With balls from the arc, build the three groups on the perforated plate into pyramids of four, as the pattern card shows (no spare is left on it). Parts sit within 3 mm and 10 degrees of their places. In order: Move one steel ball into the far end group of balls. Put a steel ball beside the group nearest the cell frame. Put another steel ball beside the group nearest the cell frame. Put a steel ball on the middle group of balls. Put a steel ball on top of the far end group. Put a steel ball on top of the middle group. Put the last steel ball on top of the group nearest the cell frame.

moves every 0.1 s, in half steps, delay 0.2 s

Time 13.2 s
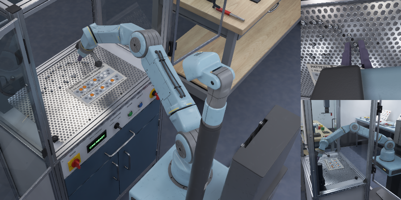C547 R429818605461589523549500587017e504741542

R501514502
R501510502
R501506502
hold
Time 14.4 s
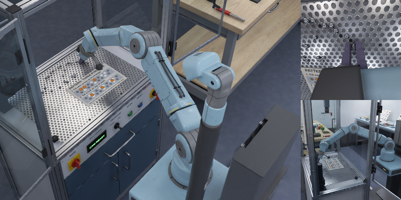C547 R429823605461589523549500587011e504744543

R500486500
R497476495500502500500
R487472475500506500500
R473476451500512500500
R460480426500518500500
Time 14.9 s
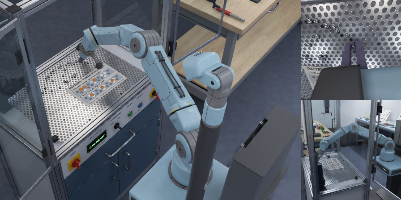C547 R429820605461589523550500587011e504742542

R453486414499520498500
R449494407499522498500
R450500409499522498500
R453506414499520498500
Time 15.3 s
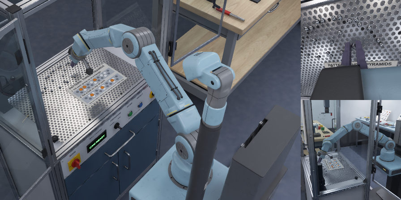C547 R421816590464589527560500580011e496732531

R459510424500518500500
R469510444500512500500
R482508467501508497500
R494506485
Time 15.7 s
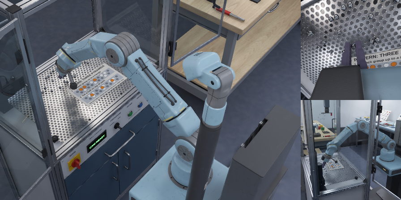C547 R411817571469590532572501570011e483728515

R496502493
hold
hold
R500512500
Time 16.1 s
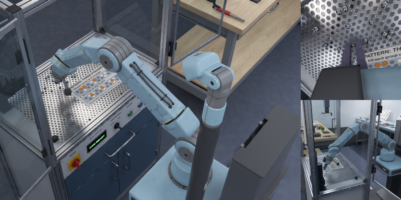C547 R409818567471590533574500567011e479728510

R500524500
R499524498
R499514498
R500508500
